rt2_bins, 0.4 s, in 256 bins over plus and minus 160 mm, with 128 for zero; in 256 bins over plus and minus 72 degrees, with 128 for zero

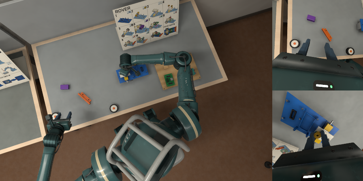R 473 -119 888, -1 0 -100, -58 82 0, 22. L 402 332 974, 56 -25 -79, -41 -91 0, 50. Base. Camera 167 -7 2008, 15 -9 -99, -49 -87 0

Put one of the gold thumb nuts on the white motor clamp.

0 128 127 129 127 127 44 255 128 128 128 128 128 128 138 128 128 128
